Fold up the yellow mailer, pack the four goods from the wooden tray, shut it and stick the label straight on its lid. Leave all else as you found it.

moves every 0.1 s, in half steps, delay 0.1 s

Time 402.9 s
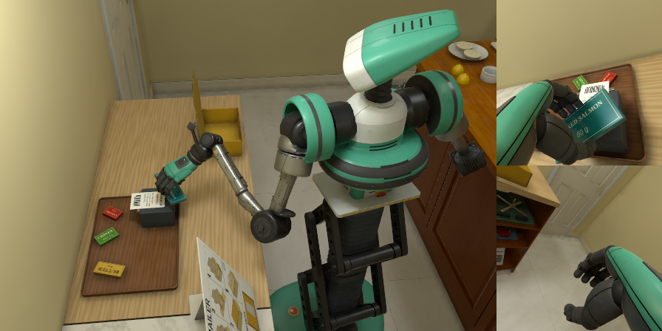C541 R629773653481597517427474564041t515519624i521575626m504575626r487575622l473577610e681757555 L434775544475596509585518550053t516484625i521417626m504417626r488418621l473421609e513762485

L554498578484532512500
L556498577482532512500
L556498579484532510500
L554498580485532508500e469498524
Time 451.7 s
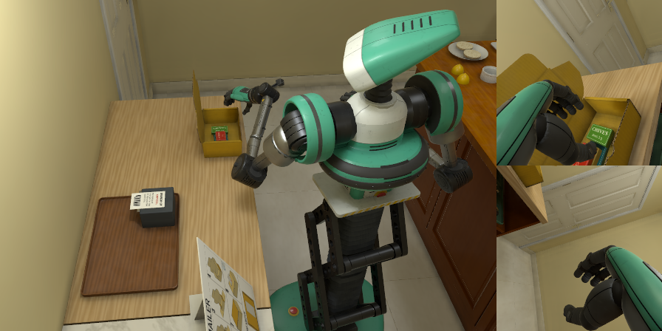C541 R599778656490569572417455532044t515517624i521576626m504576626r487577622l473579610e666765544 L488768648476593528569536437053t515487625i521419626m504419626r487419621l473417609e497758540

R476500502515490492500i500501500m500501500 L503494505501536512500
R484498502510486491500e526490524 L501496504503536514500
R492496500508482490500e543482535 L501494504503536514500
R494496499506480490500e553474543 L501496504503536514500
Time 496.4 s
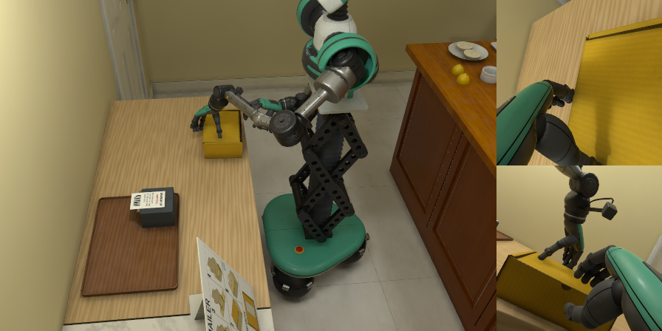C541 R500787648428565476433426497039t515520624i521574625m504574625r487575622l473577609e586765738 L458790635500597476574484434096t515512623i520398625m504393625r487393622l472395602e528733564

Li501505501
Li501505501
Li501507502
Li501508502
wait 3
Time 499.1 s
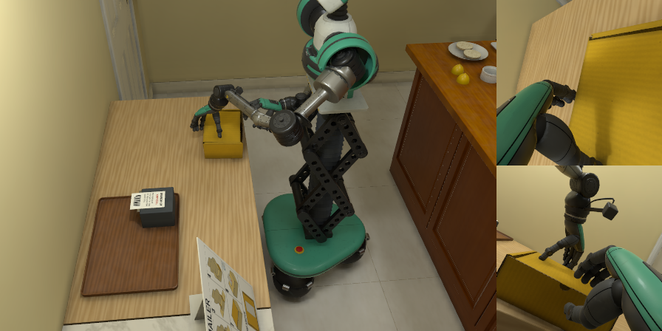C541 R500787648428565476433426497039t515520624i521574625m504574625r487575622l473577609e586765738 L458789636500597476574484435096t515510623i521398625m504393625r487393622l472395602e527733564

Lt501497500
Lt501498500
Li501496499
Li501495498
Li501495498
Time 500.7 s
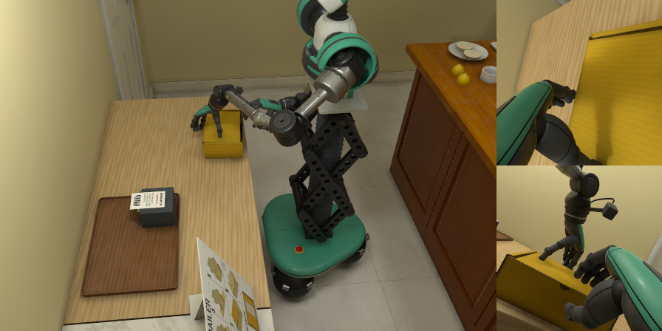C541 R500787648428565476433426497039t515520624i521574625m504574625r487575622l473577609e586765738 L458789636500597476574484435096t515510622i521396625m504393625r487393622l472395602e528733564

hold
Li500496499
Li500495498
hold
Li500497499
Li500498499
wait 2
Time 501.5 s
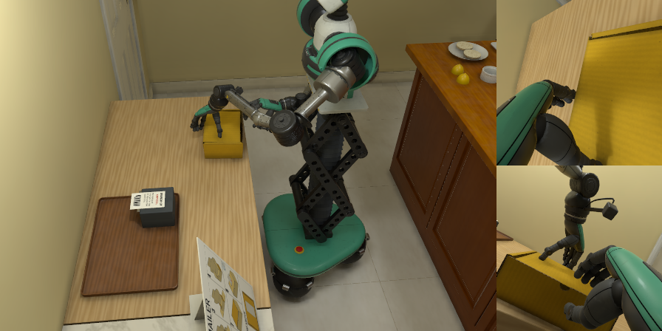C541 R500787648428565476433426497039t515520624i521574625m504574625r487575622l473577609e586765738 L458789636500597476574484435096t515510622i521395624m504393625r487393622l472395602e528733564

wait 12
Lt502498500
hold
Lt502498501
hold
hold
hold
hold
hold
hold
hold
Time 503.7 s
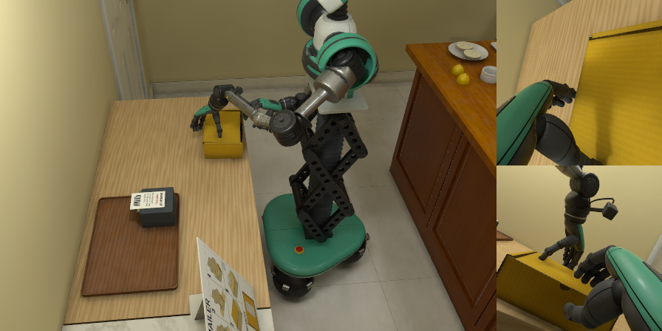C541 R500787648428565476433426497039t515520624i521574625m504574625r487575622l473577609e586765738 L458789636500597476574484434096t516510622i521394624m504393625r487393622l472395602e527733564

hold
hold
hold
hold
hold
hold
hold
hold
hold
hold
hold
hold
hold
hold
hold
hold
Lt502498500
hold
hold
hold
hold
hold
hold
hold
hold
hold
hold
hold
Lt503498500
hold
Lt503498501
hold
hold
hold
hold
hold
hold
hold
hold
hold
hold
hold
hold
hold
hold
hold
hold
hold
hold
hold
Lt502498500
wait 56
R501478506e493496513 L498494500
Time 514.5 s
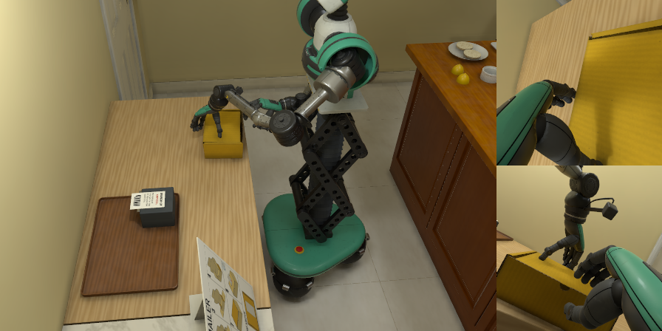C541 R500787648428565476433426497039t515520624i521574625m504574625r487575622l473577609e586765738 L458789636500597476574484434096t516510622i521394624m504393625r487393622l472395602e527733564

R501456514500498500500 L496482500t503493502i500503501m500504500r500504500l500503501
R494454518500490502500i500499500 L494472497t502498501i500500501m500501500r500501500l500501500
R486464519500482502500t500501500i500498500m500499500r500499500l500499500 L496470498502498502500t498500502i500503501m500504500r500504499l500502501
R474474520498474504500t500504500 L496472496502494502500t497505500i501500500m500499500r500499499
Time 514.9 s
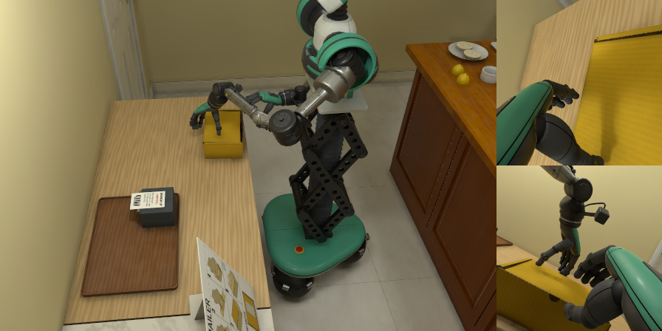C541 R500779651429565472434425494039t515520624i521574625m504574625r487575622l473577609e585764743 L457786635500597477574485434096t518506623i521395624m504396625r487395622l472398603e527731563

R464480519495466506500t500502500m500498500r500498500l500498500 L495478491502490502500t497503500i500501500m500501500r500501500l501502502
R462484519495462506500t500505500i500498500 L495482488504488502500m500499500r500499500l500500501
R460484521496462504500t501511498i500494499m500496499r500498500l500498500 L497486484504484504500t499499500i500498499m500502500r500502500
R462484519496464504500t500501500i501500500m500499500 L500490480505480507500
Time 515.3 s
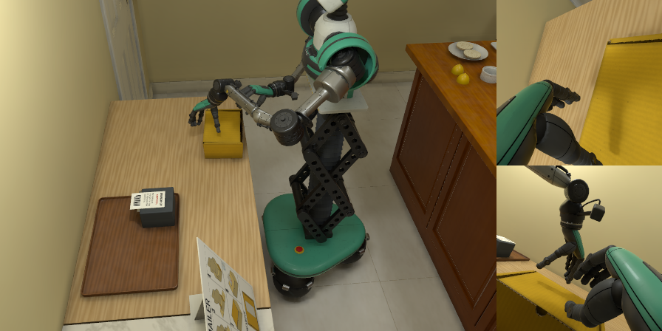C541 R493775654436562454440423480033t515524624i521571625m504572625r487573622l473575609e575758756 L456781633499598479579488440096t515510624i521400626m504396625r487396622l472399604e528730562

R462484519498464504500t500505499i500497500m500497500r500498500l500498500 L500490478505478507500t500497501i500498499m500503500r500502500
R462488521502464502500t499495501i500501501m500500501 L500492478505478507500t500495501i500497499m500501500r500502500l500501501
R462490523506466497500t499497500i500499500m500499500r500498500l500498500 L500494478505478507500t500488502i500501500m500503500r500503500l500503502
R462492525513468493500t500497501 L500494476505476507500t500498500i500498499m500503500r500503500l500501501
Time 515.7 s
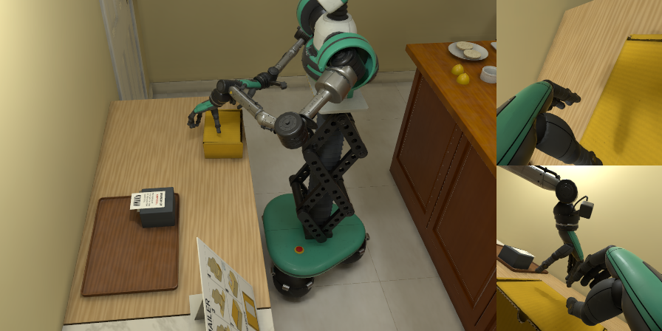C541 R485772657450561438448422465027t515527624i521569625m504570626r487571621l473573609e565750766 L456779629498599483588494453090t515506625i521402627m504399625r487399621l472398604e531731559

R461492527517468491500t500499500r500498500l500498500 L500492476505476507500t500500499m500504500r500504500l500503501
R461492527519470490500t501506500i500497500m500498500 L500492476505476507500m500503500l500502501
R464490525519470490500t500501500i500499500r500498500l500498500 L500492478505476509500t500498499m500504500r500503500l500503501
R464492525521472490500t500505499i500498500r500498500e447462509 L500492478505476509500t500498500r500502500
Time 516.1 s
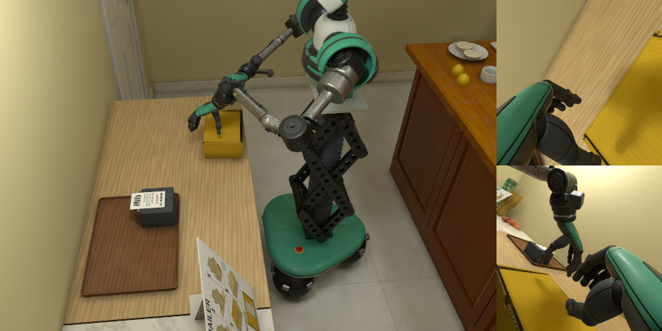C541 R477771663469571437454431444026t515527624i521568625m504568625r487569621l473571609e554741772 L456778624495599487595501470085t515503624i520405627m504403625r488403621l473404606e535732556

R468494521521474488500t501514496i499493498m500495498r500496500l500496500e446468501 L500494476505478507500t500497500i501499498m500504500r500503500l500502501
R473496512525478488500t500502500i500497500m500497500e444464501 L500494478505478507500t500489501i500497499l499499500
R480500504529482489500t500507498i500497499m500497499r500496500l500496500 L500494478507476507500t500497500i500494498r500502500l499500500
R480502502533486489500t499493502i500503501m500500501r500498500 L500494476507476507500t500499500i500499499m500502500r500503500
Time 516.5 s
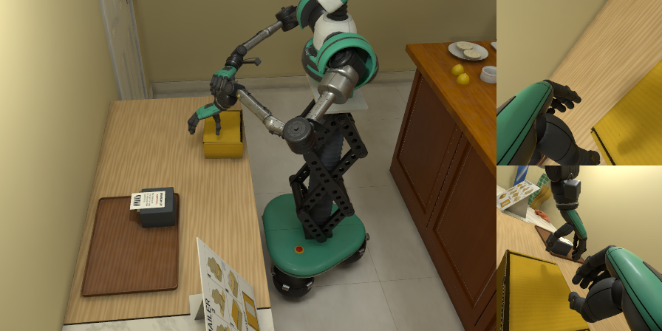C541 R472771666486583447460446426014t516535623i521563624m504564625r487565621l473567609e542733773 L456776620492599490599507486076t515496625i521403626m504407625r488406621l472406607e538732553

R480506500535488491500t499498502i500498501m500497501r500498500l500497500 L500492476505476507500t500501499i500506499m500504500r500504500l500502501
R476508500535488495500i500499501 L500492478505476509500t500498500i500505500m500501500r500502500l500499500e509498493
R474510498534488497500t500501501i500497501m500497500r500498500l499498500 L500492478505476509500t500487500i500503501m500504500r500502500l499500500
R472510498536488497500t501508498i500496499m500497499 L500492478505478507500t500498500i500502500m500502500r500503500l500502501
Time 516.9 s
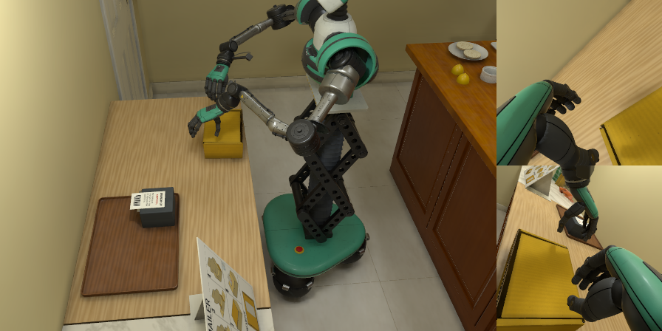C541 R467773667495595468466468412015t515532625i521562625m504562626r488562621l473564609e531730769 L456775614488599494599513505073t515495624i521406625m504410625r488409621l473408608e540733552

R474510498536488497500t501514496i500493498m500496499r500498500l500498500 L502494478505478507500t500499500i500505500m500505500r500505500l500503501
R474510500536490497500t500502500i500499500m500499500 L500494476505476507500t500499500i500502500m500501500r500503500l500501500
R476510500532490497500t500503499i500498500m500499500 L502494478505478507500t501488500i500502501m500503500
R484506499520494498500t499493502i500502501m500501500 L501496488504486504500t500501500i500501500m500501500r500501500l500501500
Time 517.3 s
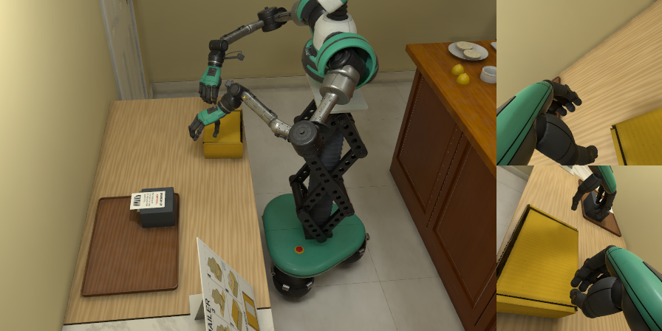C541 R462776668499600494473494404004t515540623i521558625m504559625r488560621l473562609e521729760 L455773610484599496596517522064t515490624i521409626m504413625r488413621l473411609e542733551

Rt500495501 L500498496t500504500
R500498502502500500500
Li500502499
Li500503500
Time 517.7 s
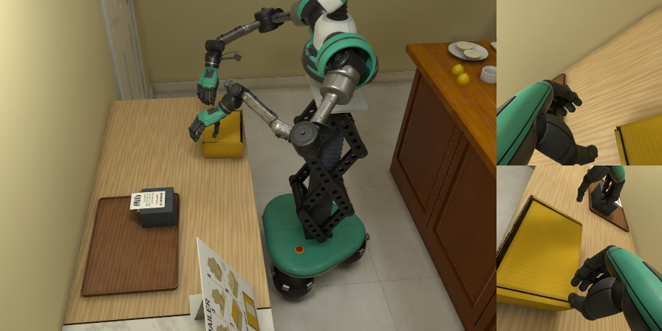C541 R460777669500600500475500403009t515535624i521559625m504560625r488560621l473562609e517728757 L455773609483598496595518526064t515491625i521411626m504414625r488414621l473412609e543734551

Li500503500
hold
R500500498
L502500498
hold
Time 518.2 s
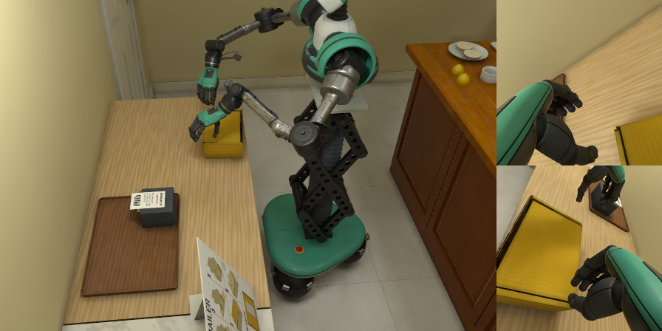C541 R460777668500600500475500403010t515535624i521559625m504560625r488560621l473562609e517728757 L455773609483598496595518526063t515492625i521414626m504414625r488414621l473412609e543734551

L500500500
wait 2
Le504510504
Le513534515
Le522554528
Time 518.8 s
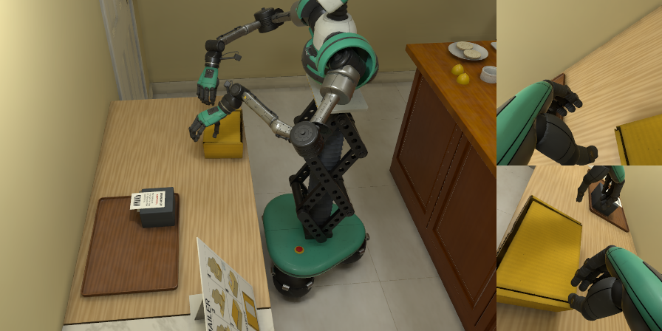C541 R460777668500600500475500403010t515535624i521559625m504560625r488560621l473562609e517728757 L455773609483598496595518526063t515492625i521414626m504414625r488414621l473412609e543735551

L502500502e525562536
Le526562543
Le528564551
Le527562557
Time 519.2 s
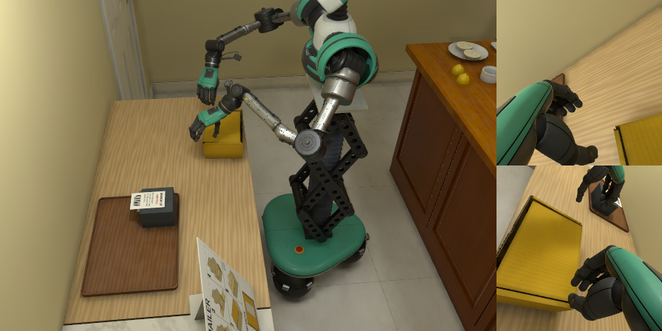C541 R460777668500600500475500403010t515535624i521559625m504560625r488560621l473562609e517728757 L456773609483598496595517526063t515492625i521414626m504414625r488414621l473412609e548747558

L500500500498500500500e527558563
Le526554569
Le521536554
hold
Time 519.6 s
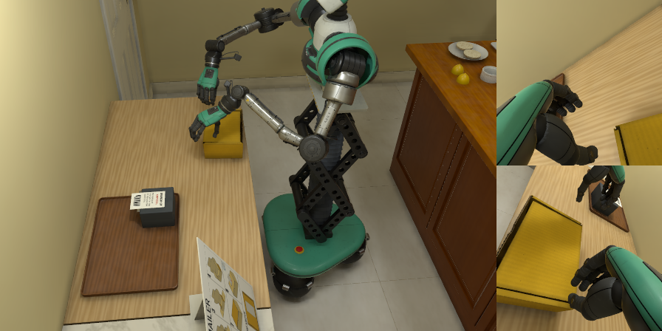C541 R460777668500600500475500403010t515535624i521559625m504560625r488560621l473562609e517728757 L455773609483598496595517526063t515492625i521414626m504414625r488414621l473412609e554759571

L500500500
R500500498
hold
hold
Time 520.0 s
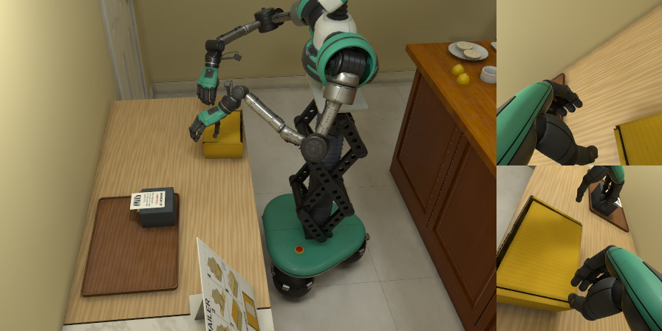C541 R460777668500600500475500403010t515535624i521559625m504560625r488560621l473562609e517728757 L456773608483598496595517526063t515492625i521414626m504414625r488414621l473412609e555761574

B500500497
B499501491
B498503483
B498504474
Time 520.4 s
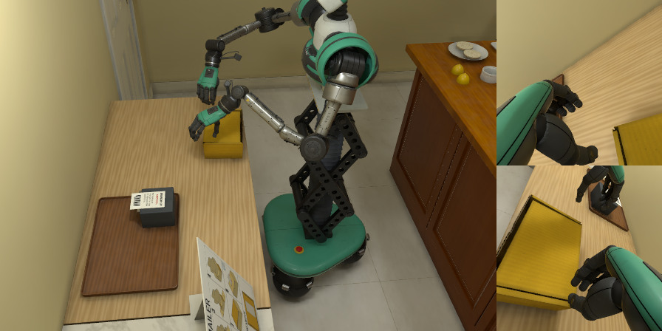C541 R460777670500600500474500404010t515535624i521559625m504560625r488560621l473562609e518728757 L455773610483598496595517525063t515492625i521414626m504414625r488414621l473412609e554761574

B498504467
B497505460
B496507453
B495508446
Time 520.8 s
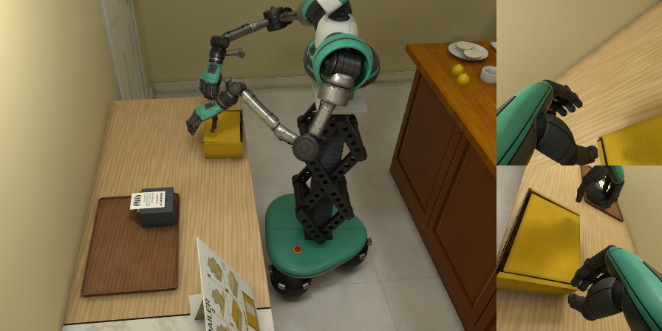C541 R463777678500600500465500406010t515535624i521559625m504560625r488560621l473562609e529728760 L452773620483598497597518516063t515492625i521414626m504414625r488414621l473412609e548761575

B495508441
B495509435
B495510430
B494510426
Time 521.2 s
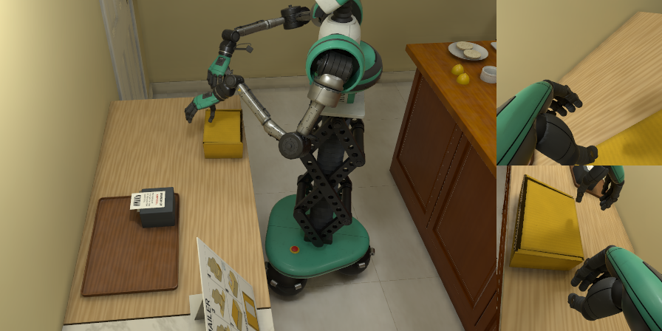C541 R471776694500600500449500414010t515535624i521559625m504560625r488560621l473562609e549728764 L450773638482598500598518499063t515492625i521414626m504414625r488414621l473412609e536761578

B494510422
B494511419
B493512417
B493512416
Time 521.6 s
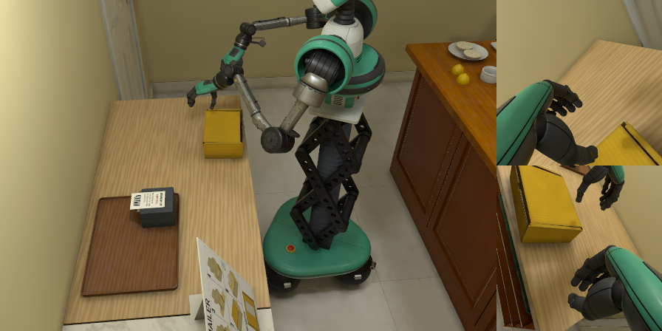C541 R484777714500600500431500428010t515535624i521559625m504560625r488560621l473562609e576728763 L451773664483598504596517477063t515492625i521414626m504414625r488414621l473412609e521761585

B493512415
B494512414
B494512415
B494512417
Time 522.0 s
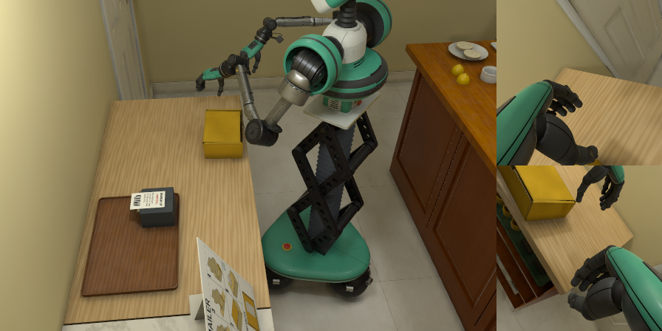C541 R504776730500600500415500447010t515535624i521559625m504560625r488560621l473562609e605728755 L459773690485598508587518454063t515492625i521414626m504414625r488414621l473412609e507761596

B493511419
B493511421
B494511425
B495510429
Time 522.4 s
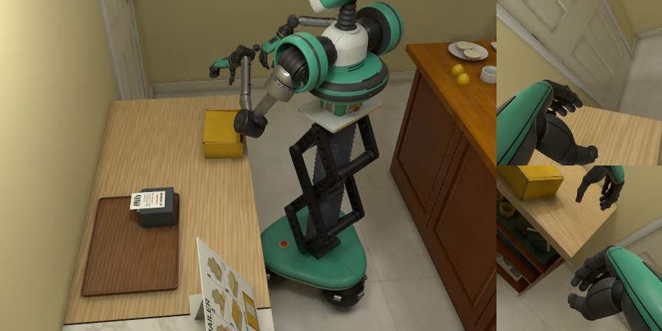C541 R526777741500600500405500469010t515535624i521559625m504560625r488560621l473562609e630728740 L473773713487598512573517434063t515492625i521414626m504414625r488414621l473412609e497761610

B495509434
B495508440
B496508446
B496507452
